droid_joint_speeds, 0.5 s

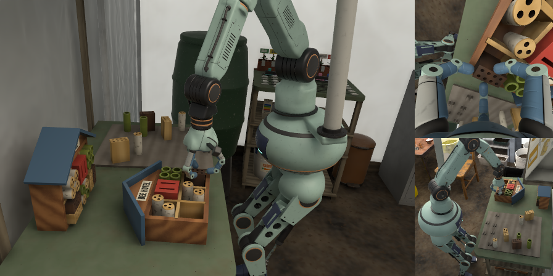R joints -41 33 112 -8 31 55, 326 301 85, -2 -1 -100, 99 -13 -2, 39, tips 0 -27 132, 24 13 133, -24 13 133. Torso joints 286. Base. Camera 407 1110 581, -11 -90 -43, -99 9 7

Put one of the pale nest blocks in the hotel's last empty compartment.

[0.19, -0.24, 0.14, 0.06, 0.08, 0.05, 0.69, 0.000, -0.007, 0.002, 0.004, 0.004, 0.000, -0.004, 0.004, 0.000, 0.000, 0.000, 0.000, 0.000]
